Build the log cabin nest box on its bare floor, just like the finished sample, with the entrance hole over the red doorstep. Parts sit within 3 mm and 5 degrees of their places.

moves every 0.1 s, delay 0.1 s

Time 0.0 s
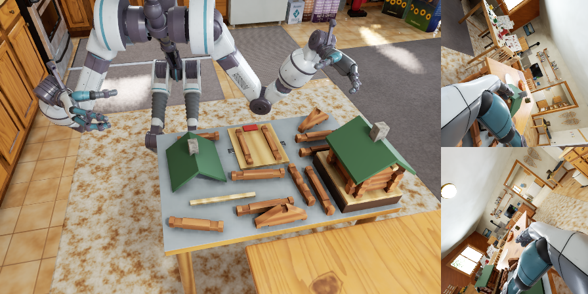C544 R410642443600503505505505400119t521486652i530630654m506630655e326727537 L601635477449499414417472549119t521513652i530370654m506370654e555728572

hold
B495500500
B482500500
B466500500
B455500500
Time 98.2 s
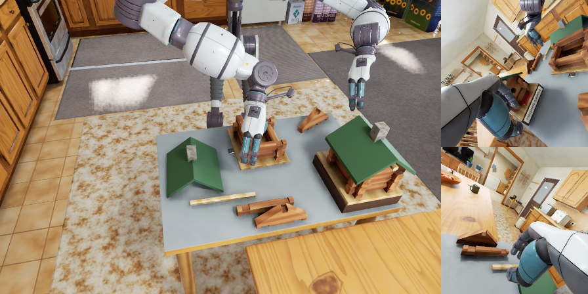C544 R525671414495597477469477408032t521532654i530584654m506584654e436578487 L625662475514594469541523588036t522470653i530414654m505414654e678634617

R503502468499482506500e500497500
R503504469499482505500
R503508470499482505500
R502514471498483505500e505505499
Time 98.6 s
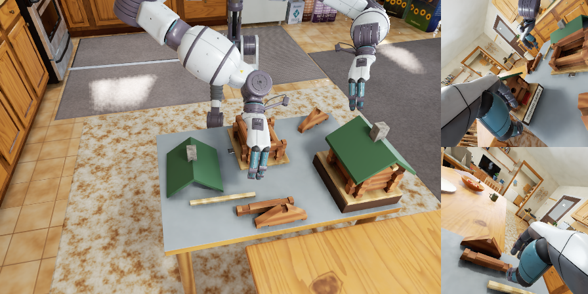C544 R526672400493597475497475403032t521532654i530584654m506584654e436577487 L625662475514594469541523588036t522470653i530414654m505414654e679634617

R502521474498485504500
R501526479499488503500
R501528487500492502500
R501525493499496500500e505516499
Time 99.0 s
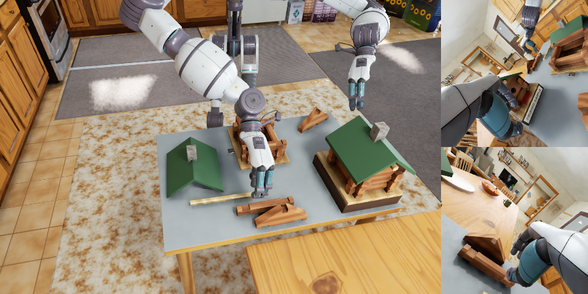C544 R526681390491596473519475405032t521532654i530584654m506584654e440581486 L626662475514594469541523588036t522470653i530414654m505414654e678634617

R500519497499498499500
R499513500
R500506501
R500503501
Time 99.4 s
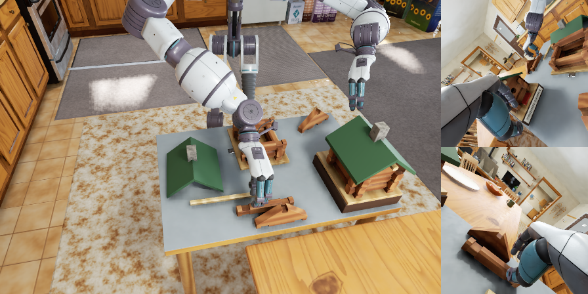C544 R526688389492596472522474406032t521532654i530584654m506584654e441586486 L625662475514594469541523588036t522470653i530414654m505414654e678634617

hold
hold
R501505499500501500500
R501511499
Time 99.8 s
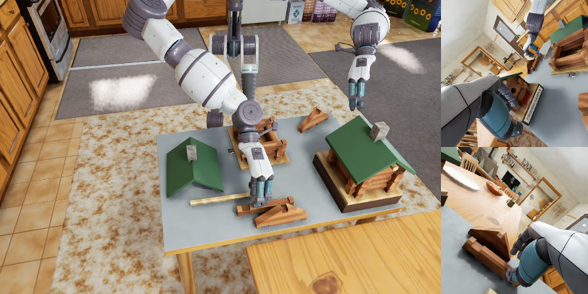C544 R526688389492596472521474406032t521532654i530584654m506584654e441587486 L625662475514594469541523588036t522470653i530414654m505414654e678634617

R501516500
R500517500
R500516500
R500514500
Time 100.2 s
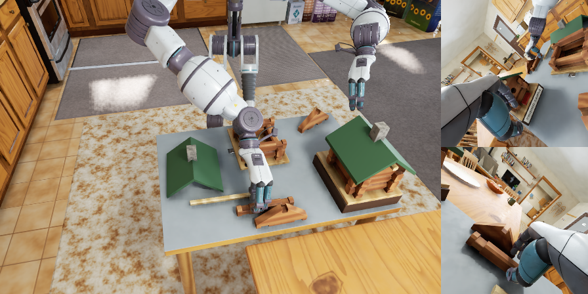C544 R527696388492596472521474406032t521532654i530584654m506584654e443593486 L625662475514594469541523588036t522470653i530414654m505414654e678634617

R501510500e499515502
R501506500e497514502
Re497509501
R499501500
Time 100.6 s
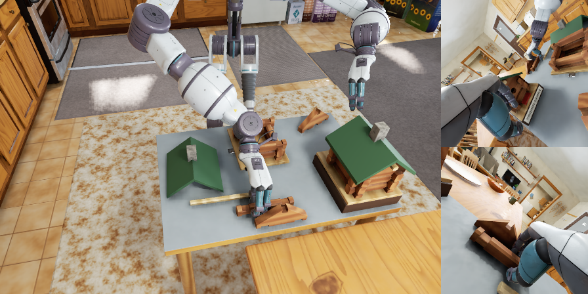C544 R527699388492596472521474406032t521532654i530584654m506584654e443597487 L625662475514594469541523588036t522470653i530414654m505414654e678634617

hold
hold
R500501500t500503500i500499500m500498500
Rt500506500i500495500m500495500
Ri500492500
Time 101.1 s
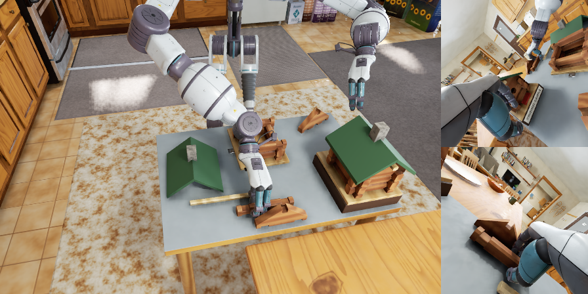C544 R527699388492596472521474406030t521533654i530584654m506583655e442598487 L625662475514594469541523588036t522470653i530414654m505414654e679634617

R500499500t500506500i500496500m500495500
R500494500t500502500i500495500m500495500
R500487500t501514496i499493498m500496498
R500476500t503527490i499484494m500493496e496482499
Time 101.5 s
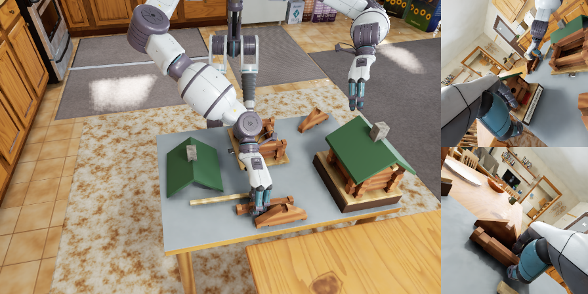C544 R527698389492596472521474406022t521536654i530579655m506578655e442598487 L625662475514594469541523588036t522470653i530414654m505414654e679634617

R500466501500499500500t504534486i499481492m500491495e493475499
R502458508501495500500t504530488e486469501
R504457515501491500500t504533487i500479492m500490496e481466503
R506463520501487501500t504534486i500478492m501489496
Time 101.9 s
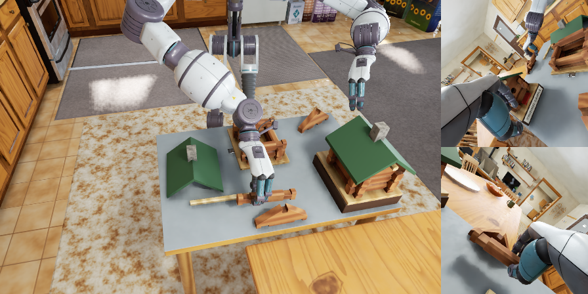C544 R527685390493596472524474406018t521539653i530578654m506578654e438588487 L626662475514594469541523588036t522470653i530414654m505414654e678634617

R507475525502484501500t504535486
R507484526503482500500t504534486
R508490527503482500500e484480506
R508494527502482500500t504532487i498480492m500490496e489480505
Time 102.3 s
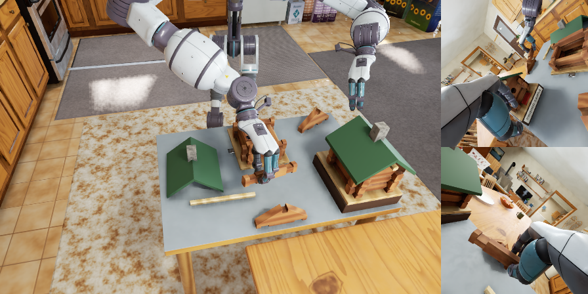C544 R531672400498596472544476414018t521539653i531577654m507578654e429577489 L625662475514594469541523588036t522470653i530414654m505414654e678634617

R508497527502482500500e490483505
R507498526503482500500t504531488i499481493
R508500527503482500500
R509500526502482500500
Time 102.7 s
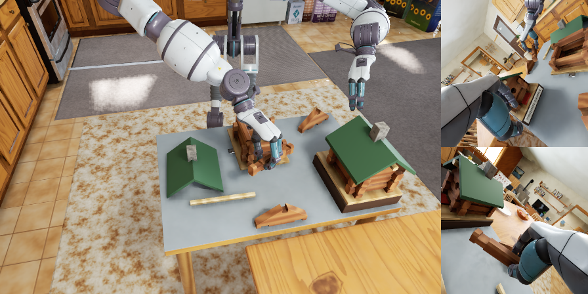C544 R534670412504597474566478428018t521539653i529578654m506578654e425570492 L625662475514594469541523588036t522470653i530414654m505414654e678634617

R508501526502481501500
R508501526503481501500
R509500527503482500500
R509501527503482500500
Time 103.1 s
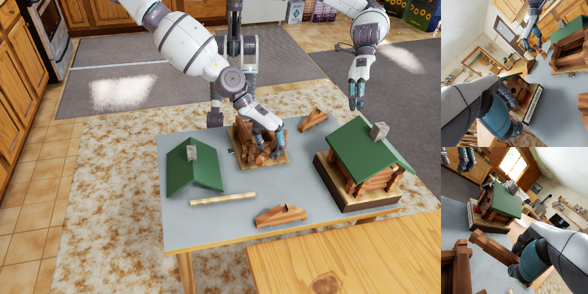C544 R539670423510597478584480449018t521539653i530578654m506578654e427560492 L625662475514594469541523588036t522470653i530414654m505414654e678634617

R508501526502482500500t504530488
R508500525502482501500
R508500526503482501500
R509500525502482501500e526480501
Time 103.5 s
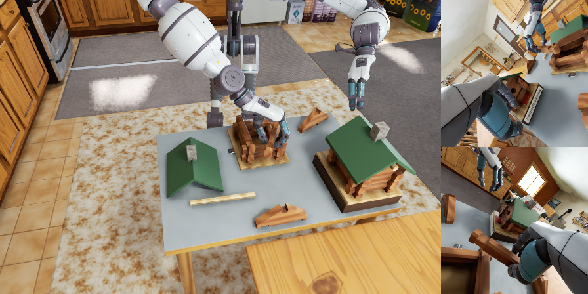C544 R543670435515598484594481472018t521539653i530577654m506578654e436548493 L625662475514594469541523588036t522470653i530414654m505414654e678634617

R509501525502482501500e520489500
R508501525503482501500e518493499
R508501524503483501500e516495499
R508503522502485501500e512500498
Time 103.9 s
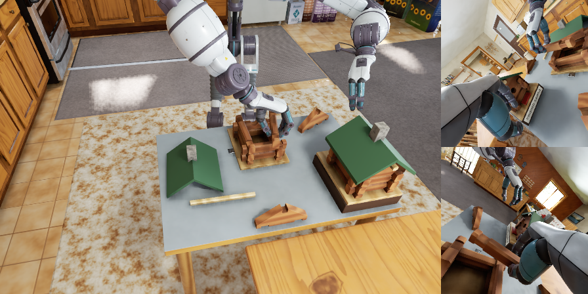C544 R547670447518598491598482501018t521539653i530577654m506578654e446542492 L625662475514594469541523588036t522470653i530414654m505414654e679634616

R507506519502487500500e507508496
R505508514502490500500e502511496
R503512511501492500500e500515495
R502512506e499515495
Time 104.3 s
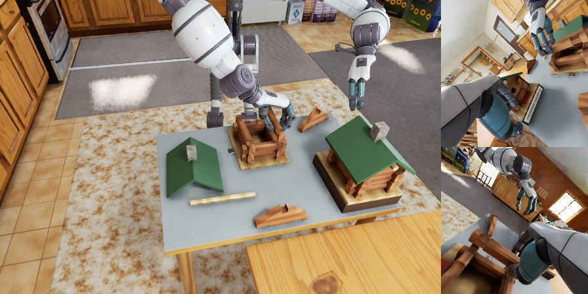C544 R550672455519598496597482517018t521539653i530578654m506578654e447545491 L626662475514594469541523588036t522470653i530414654m505414654e679634617

R501509501501499500500e497511497
Re498507498
hold
hold
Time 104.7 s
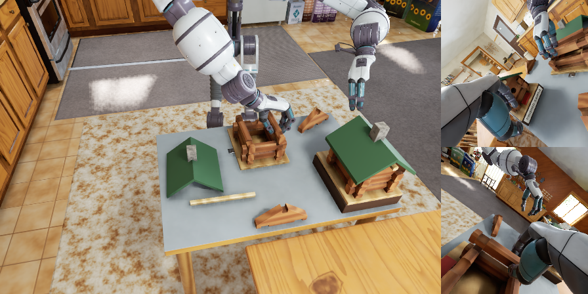C544 R550676456519598497596482520018t521539653i530577654m506578654e447550490 L625663475514594469541523588036t522470653i530414654m505414654e679634617

hold
hold
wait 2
R501504501500499503500
R502508501500499506500e517495499
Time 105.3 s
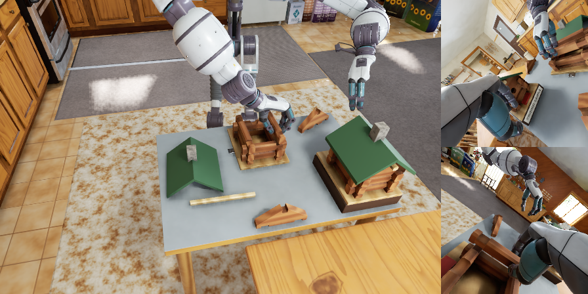C544 R550676456519598497596482520018t521539653i530577654m506578654e446550490 L625662475514594469541523588036t522470653i530414654m505414654e679634617

R503509500500500505500e512500498
R501510500e502507498
R499510500e497512497
R499508499e495510498
